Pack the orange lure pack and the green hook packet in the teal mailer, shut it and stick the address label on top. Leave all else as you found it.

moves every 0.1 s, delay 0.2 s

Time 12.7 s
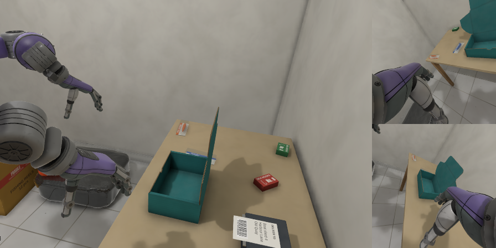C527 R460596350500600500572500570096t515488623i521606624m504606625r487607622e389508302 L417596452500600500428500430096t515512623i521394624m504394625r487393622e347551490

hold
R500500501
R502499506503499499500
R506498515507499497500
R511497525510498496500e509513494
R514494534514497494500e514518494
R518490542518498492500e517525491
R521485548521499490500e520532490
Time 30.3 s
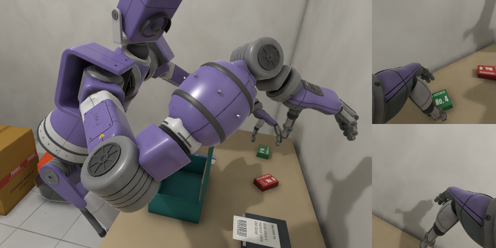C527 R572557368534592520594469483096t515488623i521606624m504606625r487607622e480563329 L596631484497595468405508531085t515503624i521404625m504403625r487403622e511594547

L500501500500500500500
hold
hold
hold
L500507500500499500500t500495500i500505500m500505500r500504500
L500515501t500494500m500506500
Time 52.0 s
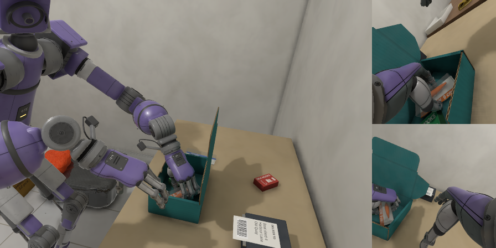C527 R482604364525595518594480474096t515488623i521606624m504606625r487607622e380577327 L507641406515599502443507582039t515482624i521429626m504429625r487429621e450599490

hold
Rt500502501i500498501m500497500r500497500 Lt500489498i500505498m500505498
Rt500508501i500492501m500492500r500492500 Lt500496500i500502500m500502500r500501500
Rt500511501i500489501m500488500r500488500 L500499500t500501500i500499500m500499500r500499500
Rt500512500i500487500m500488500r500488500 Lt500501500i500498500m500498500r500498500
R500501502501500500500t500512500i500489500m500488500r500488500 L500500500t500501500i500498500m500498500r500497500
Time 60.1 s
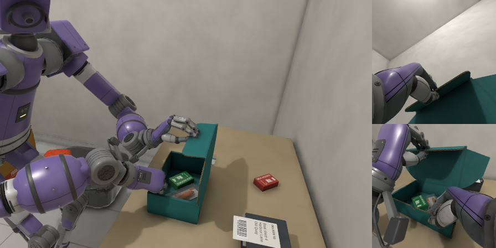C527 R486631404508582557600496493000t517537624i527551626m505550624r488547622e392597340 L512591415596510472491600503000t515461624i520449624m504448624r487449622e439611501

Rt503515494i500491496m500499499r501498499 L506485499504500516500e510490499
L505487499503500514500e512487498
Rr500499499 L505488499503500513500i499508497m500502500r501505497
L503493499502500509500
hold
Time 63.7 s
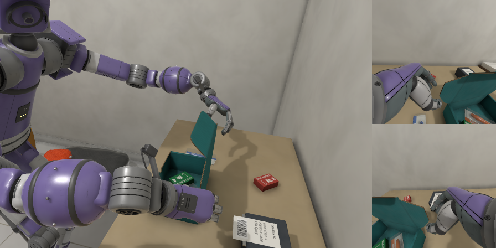C527 R516607364516571569597500478036t515521624i521572626m504572626r488573622e411583344 L537607458484571431403500523036t515478624i521428625m504427625r488427622e452582524

hold
R501500506t500503500i500497500m500498500r500498500 L498500495t500498500i500501500m500501500r500502500
R501500511t500506500i500494500m500495500r500495500 L497500490t500494500i500504500m500504500r500505500
R501501514i500494500m500495500 L496500486
R501501513t500505500i500493500m500494500r500495500 L496500486t500495500i500504500m500504500r500505500
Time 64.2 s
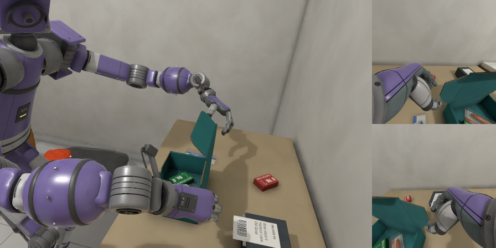C527 R516607365516571569597500478035t515522624i521571626m504572626r488573622e411583344 L537607457484571431403500523035t515478624i521428625m504428625r488427622e452582524

R502500515t500505500i500493500m500494500r500495500 L496500486t500496500i500504500m500504500r500505500
R502500514i500493500m500494500r500495500e501499500 L497500487t500496500i500504500m500504500r500505500
R502500514t500504500i500493500m500494500r500495500 L497500488t500496500i500504500m500504500r500505500
R501500512t500504500i500493500m500494500r500495500 L497500488t500496500i500504500m500504500r500505500
R501499509t500505500i500493500m500494500r500495500 L498500492t500496500i500504500m500504500r500505500
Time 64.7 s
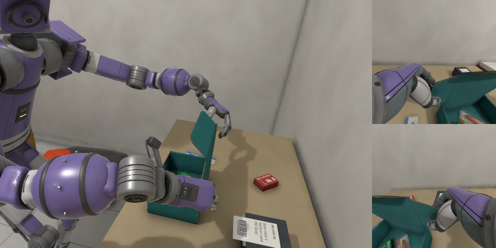C527 R517607372516571569597500478017t515530625i521561626m504563626r488565622e411584345 L534607450484571431403500523022t515471624i521435625m504434625r488435622e452583522

Rt500505500i500496500m500494500r500495500 L499500497t500496500i500504500m500504500r500505500
Rt500505500i500499499m500494500r500495500 Lt500496500i500504500m500504500r500505500
Rt500505500m500495500r500495500 Lt500496500i500504500m500504500r500505500
Rt500505500r500495500 Lt500496500i500504500m500504500r500505500
R500500500500501500500t500505498i500496499m500498498r500493500 L500500501500498500500t500496500i500505500m500504500r500505500
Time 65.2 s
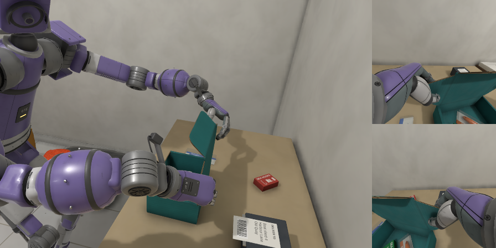C527 R517607376516571569597500478003t515536625i521554626m504554626r488557622e412584345 L534607447484571431403500523010t515465624i521440625m504440625r488443622e452584521

R499501500500507500500t502515494i499490497m500495497r500493500 L499501501500492500500t500496500i500505500m500504500r500501499
R497501500500514500500t503524489i498485494m500492495r500496498 L497501500500486500500t499500500i500505500m500504500
R496501501500518500500t503528487i498485494m500491496r501495497 L496501500500483500500i500502500m500505500
R496501501500519500500t503528487r501494497 L495501500500481501500t500493498i499503499m500501500r500501499e493500513
R496501501500520500500i501486494r501495498 L496501500500480501500t502481493i499508496m500502498r500502499
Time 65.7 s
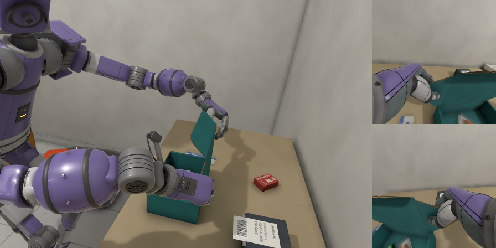C527 R517607376522571567595500468000t515538624i521551625m504552625r487551623e409585344 L534607447491571430401500512001t515462625i521446626m504445625r488446622e451584524

R497502502500520501500 L496501500500480500500t503471487i499513494m501505496r500503499
R497502502501520501500r501494497 L496501500499480500500t504470486i499514494m501507496r501505498
R496502503502520501500 L496501500499480501500
R496502503503520501500 L496501499498480502500t504472487i498513494r501507497
R496502503503520500500 L495501499497480502500
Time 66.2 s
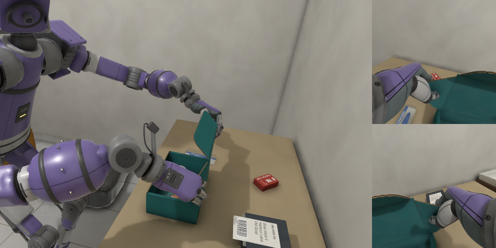C527 R516607376544571555578500438000t515538624i522550625m503551625r487552622e404588342 L532607447516571431402500478000t515460624i522448625m505446625r487444622e448587528

R495502503503521500500 L495502500497480501500
R495502503504521500500e507510512 L495502500497480501500e501510487
R494503504505520499500 L494502499495480501500e501510486
R494503504506519498500 L493503498493480500500e499512485
R493503505506519497500i497489494 L492503498493480499500
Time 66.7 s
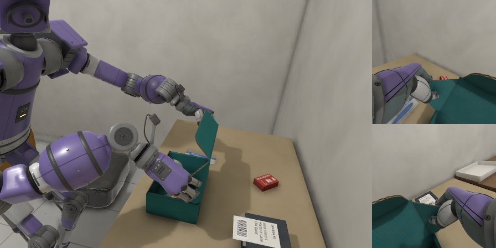C527 R514607378562568540552503415000t515538624i522549625m503551625r487552622e406594347 L530607447538568437416497446000t515461624i522449625m505446625r487442622e447593522

R493504507507519495500 L491503497492481498500t506470486i498510495
R492505510507518492500 L489504494491482495500
R491505513506516490500 L487505491490484493500
R491507516504513488500i501490496m502493496 L486506488491487490500
R491508519503511486500e496518518 L485507486492490488500
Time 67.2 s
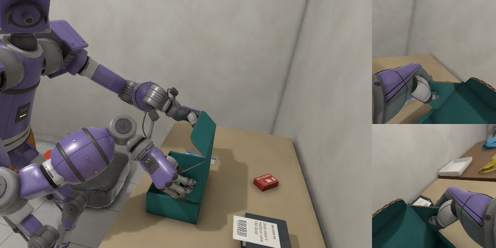C527 R511607380578558524523509403000t513537624i519549624m503551625r487553622e408601355 L525607446560558445437491422000t513461624i521450624m505446625r487441622e445600514

R490510519501508484500 L484509487493493486500e488517491
R489512516500504484500i498487494m500494497r501496498 L484512490493496485500t507471486i499513494r501504498
R487516513499502484500e479522511 L483515494495499484500e478521501
R486518510498500484500e474524513 L484517498496502484500t506472487i499516493m500507497r500502499e472523505
R486521507498500484500e471525515 L485518500497506484500e470521510
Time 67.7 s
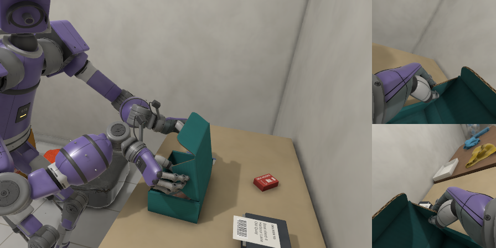C527 R506610387593535510508507401000t515538624i521551625m505551625r487550621e404611362 L518610442580535451450493414000t515459624i521446625m505446624r488447621e439610509

R488521505499501485500e475522515 L488517500499508485500t505473487m500508496r500501500e473516513
R493516505500500491500t503527487i503485493e484514511 L493512499500507491500e483509509
R498510504
L500502495500503500500
hold
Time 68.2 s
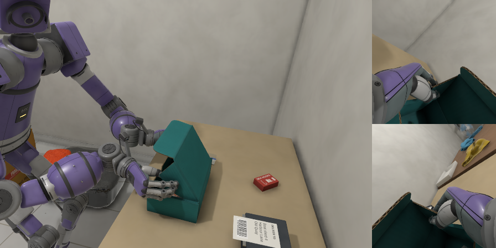C527 R500616389599510506506501400000t515539624i517552625m504552625r487551621e392621369 L512617443583512445445503417000t517459624i525446625m505446625r488446621e426619514

hold
hold
Rt501527488 L500500495t501486494i496509496m500504498r500501500
Lt499500500i500501500m500501500r500501500e496503497
Lt500501500i501499500m500499500r500499500
L500502496t501501500i501499500m500498500r500498500e494505496
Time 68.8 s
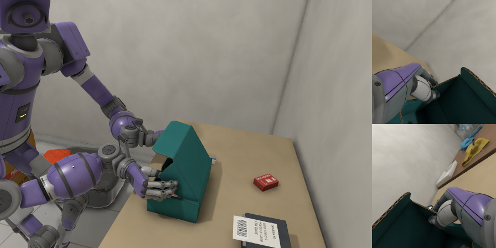C527 R500616389599509506506501400000t516539624i519552625m504552625r487551621e392621369 L512617443583511445444503417000t517459624i525446625m505446625r488446621e426619514

Lt501501499i500499499m500498499r500497500e496504497
L499501498t500502500i500499500m500497500r500496500
L492498502t499509500i500493499m500491500r500491500e490504503
L483496507501501501500t498514500i499487499m500486500r500491500e482507507
L476491510504503502500t498518500i496481498m500487500r500487501e483504516
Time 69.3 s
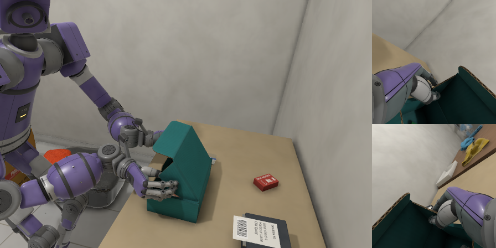C527 R500616389599509506506501400000t515539624i519552625m504552625r487551621e392621369 L512617442582511444443503418005t518462624i526442626m504442625r488444621e423621513

L475484511508505503500t499516500i497482499m500486501r500485501e490497524
L481474507514509505500t499510500i497491500m500492500e505487527
Rt500527487i500486494m500494498 L488466503519513508500i498498501m500495500r500492500e519477527
L492463500521515509500i499502501e528471524
L492462499522516510500t500501500e532467519
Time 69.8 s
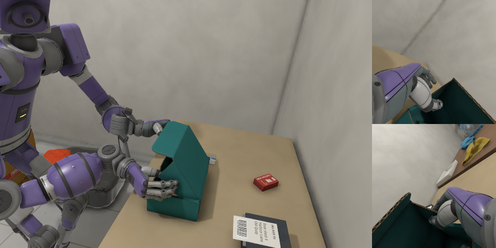C527 R500616390599509507507501400000t515538624i519551625m504552625r487551622e392621369 L501610447577522440437509423046t515482624i522420624m504424625r488425622e418620522

Ri502485493 L492463498523516510500e534465513
L492464496523516509500e535464506
L494468492523516509500e536464497
L496474486522515510500e536464489
L498480480522515510500e536463481
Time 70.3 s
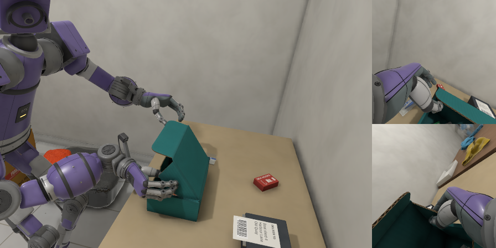C527 R500616390599509507507501400000t514538624i518551625m503552625r487551622e392621369 L495592446553557438417523450047t515484624i521422625m504422625r488422622e435604530

L500486474523516510500e535465473
L502492469523516510500e531470465
L504495464522515509500e527472458
L507497463522515509500e524471456
L511499465522515509500
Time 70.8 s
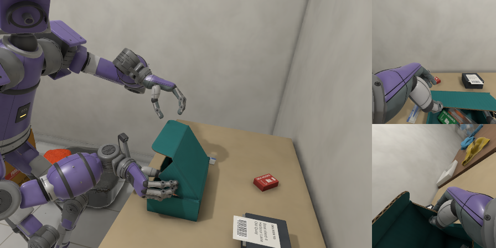C527 R500616390599509507506501400000t514538624i518551625m503552625r487551622e392621369 L493584436526586457404521484047t515484624i521422625m504422625r488421622e452586518

L519499471522515510500
L525500476521515509500
L523507484516511507500
L516513491510507503500
L508511497504503501500
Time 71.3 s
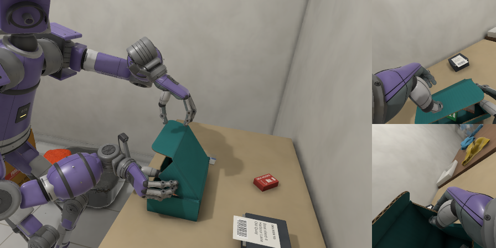C527 R500616390599509507507501400000t514538624i518551625m503552625r487551622e392621369 L499583421503600491402504517047t515484624i521422625m504422625r488421622e462570496

hold
hold
hold
L497506503500500499500
L494512505499500498500
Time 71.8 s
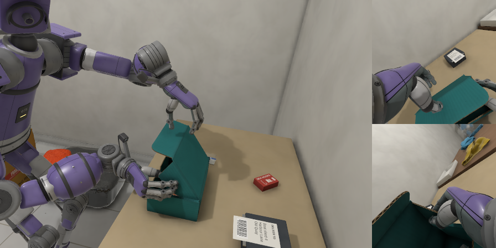C527 R500616390599509507507501400000t514538624i518550625m503552625r487551622e392621369 L503587418499600500403499523047t515484624i521422625m504422625r488421622e462569491

L493515506499500498500
L494516504500500498500
L495517503500500497500
Rt500527488 L496518501499500496500
L499518501498500493500
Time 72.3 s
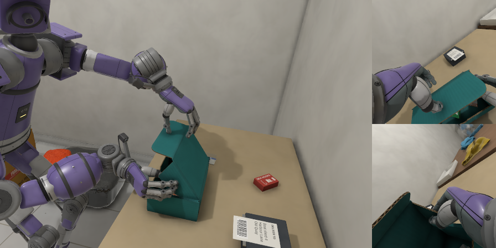C527 R500616390599509507507501400000t514538624i518550625m503552625r487551622e392621369 L501592420502600500403502523047t515484624i521422625m504422625r488421622e461573495

L502518500498500489500e495512512
R501502500500500501500 L505517499497500486500e495512512
L507516499496500485500
L509514498496500485500t499500500
L510511498497500486500
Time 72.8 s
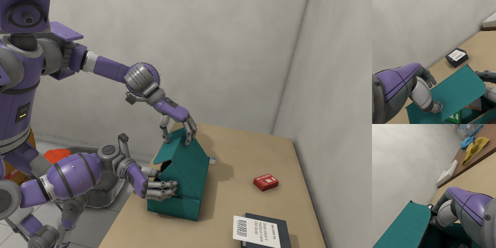C527 R500617390599510507507501400000t514538624i518550624m503552625r487551622e392621369 L501600420518598496404518523048t515485624i521422625m504422625r488421622e459579500

L508508499498500491500t500499500
Lt500498500
hold
Lt501497500
Lt501496500
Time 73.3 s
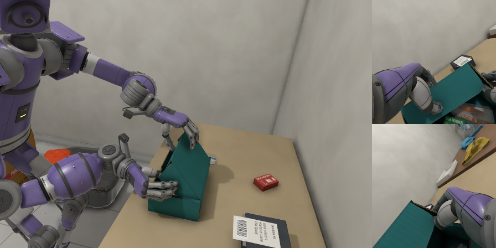C527 R500617390599510506506501400000t514538624i518550624m503552625r487551622e392621369 L505604420535593491409536522049t514486624i521422625m504422625r488421622e457584503

hold
Rt500521491i501488495m501496498r500497498 Lt501499500i500503500m500502500r500503500
Rt500507498i501496499m500499500r500499500 L500502500t501496500i500502500m500501500r500506500
Rt500499500i500501500m500501500r500501500 L498503500t501492500i500504500m500502500
Rt500499500i500501500r500502500 L498503500t501491500i500503500r500504500
R499500500t500499500i499502500m500502500r500502500 Li500503500m500502500r500503500
R488499499t500498500i499502500m500503500r500503500e486506502 Lt501493499i500504499m500503500r500503500
R476497497499499501500t500495500i500507500m500507500r500507500e471512503 L501501500m500503500r500504500
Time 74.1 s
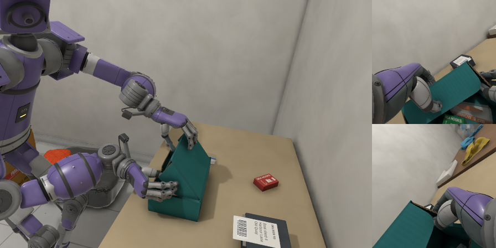C527 R500617390599510507506501400002t514536625i518552625m503553626r487552622e392621369 L504605420535593491409536522042t514481624i521426625m504424625r488427622e457585503

R467495494496496503500t501489499i501513500m500512499r500513500e463510494 Lr500502499
R467493492492492506500t501484498i502516500m500515499r500517500 Lr500502499
R474492490487488511500t501483498i502517501m500513500r501513500
R483492490483484514500t501488498i502511500m500511500r500511500 L500502500500500498500r500501500
R491491487482482516500t500498500r500506500 L495507501499500493500
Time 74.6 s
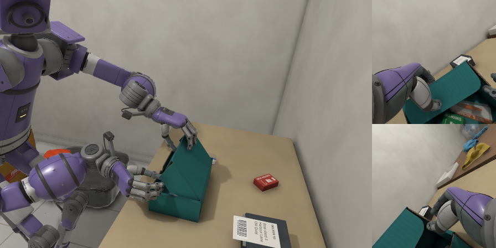C527 R488616388598516512512496401027t514523624i519564625m503564625r487565622e379624366 L504605420535593491409536522037t514479624i521427625m504427625r488428622e457585503

R496489484482481516500t500504501i501502500e497457449 L489514503498499487500
R500488482482481516500t500506501m501501500e501451451 L486518503496499483500t501497500
R501488482481482516500t500504501e502449457 L486520503496500482500
R501489483482482516500 L487521503496500482500t501498500i500502500
R501489482482482516500 L488522503496500482500e486520507
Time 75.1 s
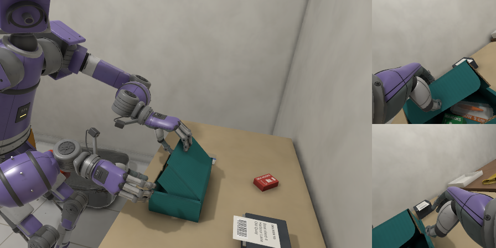C527 R482612382582549530546475415044t515516624i521575625m504575625r487576622e374606341 L501609420550586489416551520037t514479624i521427625m504427625r488428622e454590506

R502489482481481517500 L489522502497500485500t500499500e488517505
R502489483481482517500 L491520502498501491500
R502489483482482517500 L493515501500501502500i499502500m500501500
R502490484483482516500 L495509501502500514500
R501491486484484514500 L498503500504500521500t500495500
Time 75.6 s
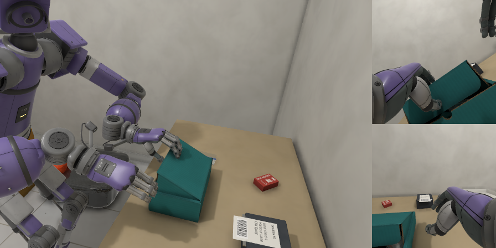C527 R482607373552580530578470445042t515518624i521575625m504575625r487576622e376582327 L496618422570569484433572517039t514480624i521426625m504426625r488428622e447600510

R501493489486486512500 L500502500505500523500t501494499e511486496
R500497495492492507500 L501503500506500524500i500504499m500503499
R501498498 L501504500506500524500t500497499
L501506500505500524500t501500500i500502500m500502500
R500500500500500500500 L501508500505500523500t500502500
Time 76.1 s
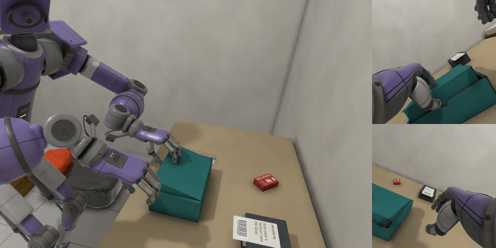C527 R481603366526595519594479474042t515518624i521575625m504575625r487576622e380573326 L494622422543590490413545521035t515477624i521428625m504426625r488429622e450595508

L502510499504500519500t500504501i500497501m500501500r500497500e506491490
L501510499503500514500t500503501
L500507500502500508500i501497500m499500500
L500503500
L500503500i501498500
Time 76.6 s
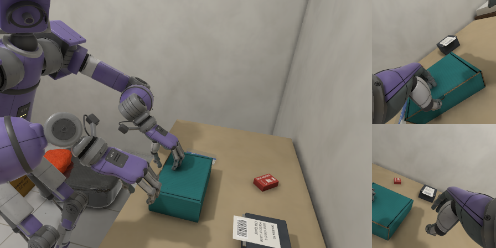C527 R481603366526595518594479474042t515518624i521575625m504575625r487576622e381573326 L493626422510600498403510524037t515479624i521428625m504427625r488427622e454591504

hold
hold
Lm500499501
hold
R501501499
Li500498501m501499501
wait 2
R511504500498500498500 L501493501
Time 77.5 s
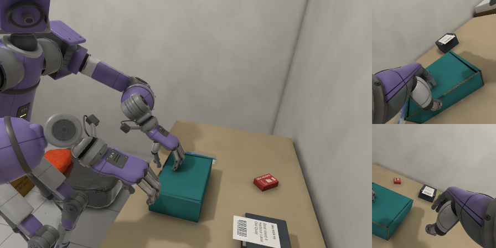C527 R481603366526595518594479474042t515518624i521575625m504575625r487576622e381573326 L493626422507600498403507524038t515480625i521427625m504427625r488426622e454591503

R523508500496500495500 L502482505500502501500m500499500
R535513501494500492500 L508475520499506502500i500501500
R542515501492501490500 L513475536498510504500
R548516502491501489500 L517477547498513506500e495479548
R551517501491501488500 L518477550498514507500
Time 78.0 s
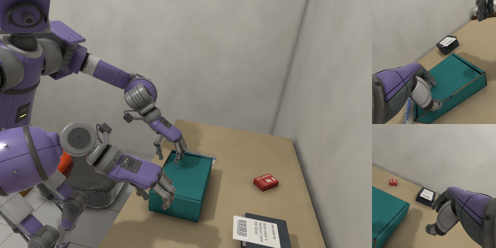C527 R492607365533594512592471475042t515518624i521575625m504575625r487576622e386577328 L495619427505600498404505529039t515480625i521425626m504426626r488426622e455588507

R551518500491501488500e531520525 L518478549498514506500m500501500
R550518500491501488500e530519527 L516480546498513506500
R548516500491501488500e529518530 L513484537498510505500
R544515501491500489500 L510488527499508504500
R536513501493500491500 L505494514
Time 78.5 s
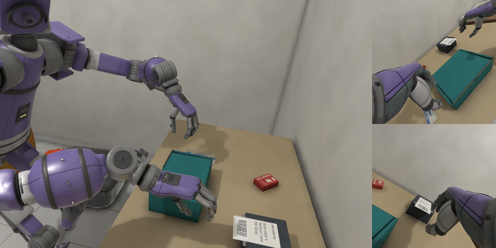C527 R519616364551586497584449481042t515518624i521575625m504575625r487576622e402588340 L504607452493600494414497551038t515480625i521426626m504427625r488426622e451578529

R527510500495501493500
R515506499497501496500 L500500500500500500500
hold
hold
hold
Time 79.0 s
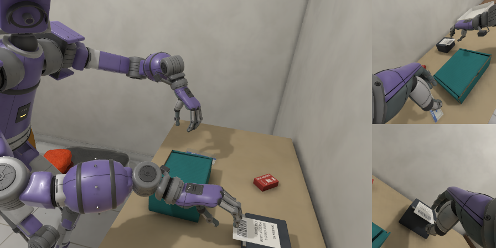C527 R534621364560579489578439486042t515518624i521575625m504575625r487576622e413594353 L506605457490599494417495556038t515480625i521426626m504427625r488426622e449576533

hold
hold
R500499501
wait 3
R505507503500500498500t500505500i500495500m500496500r500495500 L507505491500509500500t500498500i500503500m500501500r500504500
R511515506499500496500 L515509481500518500500t500494499i500506499m500502499
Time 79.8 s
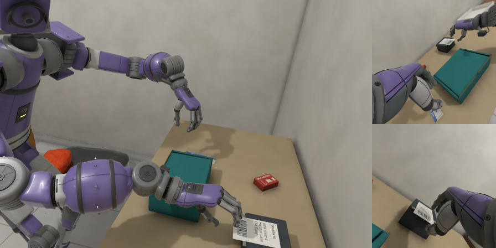C527 R534621364560579489577438486042t515518624i521575625m504575625r487576622e413594353 L505605457490599494417495556038t515480625i521426626m504427625r488426622e449576533

R515518507499500496500t500505500i500495500m500496500r500495500 L522513474500525500500t500497500i500504500m500502500r500502500
R517512505t500504500i500495500m500496500r500495500 L524513473500527500500t500497499i500503499r500501500
R518506503t500504500i500495500m500496500r500495500 L521512474500526499500t500494499i500504499m500502500
R517502501500500499500t500504500i500495500m500496500r500495500 L517510478500521499500t499500500i500501500m499500500
R510501500t500505500i500494500m500496500r500495500 L510506488500512499500t500501501i500498501m500501500
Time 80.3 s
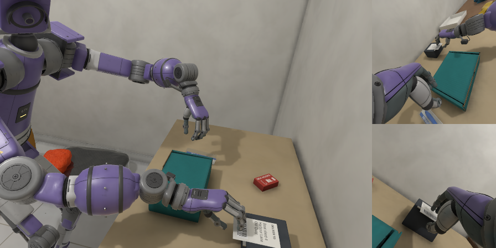C527 R539626367564576488575435486032t515524625i521569625m504571625r487570622e417598362 L513610448488599498439494579031t515476624i521431626m504429625r488429622e455577520

R504500500t500505500i500494500m500496500r500495500 Lt500503501i500497501m500501500
Rt500505500i500494500m500496500r500495500
Rt500505500i500494500m500496500r500495500
Rt500505500i500494500m500496500r500495500
Rt500505500i500494500m500496500r500495500
